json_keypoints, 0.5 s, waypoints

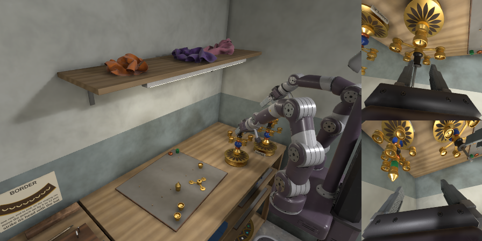R 371 -271 379, 59 -15 -79, 25 97 0, 94. L 428 -77 236, 58 -42 -70, 58 81 0, 42. Base. Camera -61 1011 843, 60 -67 -43, -74 -67 2
{"right": {"points": [299.9, -253.1, 473.4, 357.1, -326.3, 378.4, 385.4, -215.9, 378.8]}, "left": {"points": [358.1, -27.4, 319.3, 446.1, -52.2, 235.6, 409.9, -102.8, 235.6]}, "base": [0.0, 0.0, 0.000]}

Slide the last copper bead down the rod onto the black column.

{"right": {"points": [300.5, -253.0, 473.3, 357.7, -326.3, 378.3, 386.0, -215.8, 378.6]}, "left": {"points": [488.5, 56.5, 281.3, 579.4, 61.0, 197.1, 560.8, 1.6, 196.9]}}
